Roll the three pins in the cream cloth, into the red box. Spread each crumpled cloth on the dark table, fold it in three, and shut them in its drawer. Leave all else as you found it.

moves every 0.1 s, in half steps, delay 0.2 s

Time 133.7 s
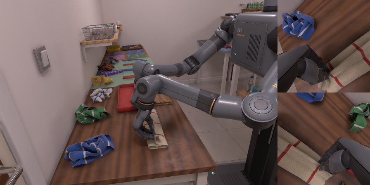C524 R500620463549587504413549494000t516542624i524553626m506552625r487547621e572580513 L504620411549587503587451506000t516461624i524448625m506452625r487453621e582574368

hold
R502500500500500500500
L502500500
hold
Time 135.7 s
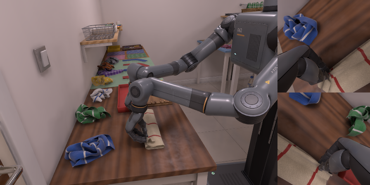C524 R492622462546589504412547494000t516542625i524554626m506552625r487547621e568575510 L496622410546589503589454507000t516461624i524448625m506452625r487453621e578572372

R492506500500500504500 L492506500
R492506500500502504500 L492506498500500504500
R492506500500500504500 L492506500
R492508500500500504500 L492508498500500504500
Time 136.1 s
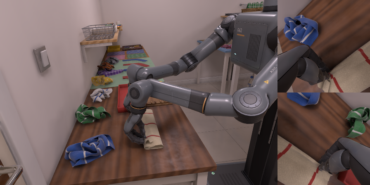C524 R490623462544590503411544493000t516542625i524554626m506552625r487547621e568575510 L494624410544590503589456507000t516461624i524448625m506452625r487453621e578572373

R492508500500500504500 L492508500500500506500
R494508500500500504500 L494508500
R496508500500500504500 L496508500500500504500
R496508500500500504500 L496508500500502504500
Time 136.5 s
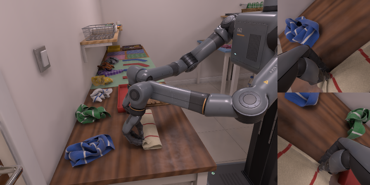C524 R488625462541591503409541494000t516542625i524554626m506552625r487547621e568575510 L492625410541591503591459507000t516461624i524448625m506452625r487453621e578573373

R496508500500500504500 L496508500500502504500
R496506500500500504500 L496506500500500504500
R498504500
L500502500
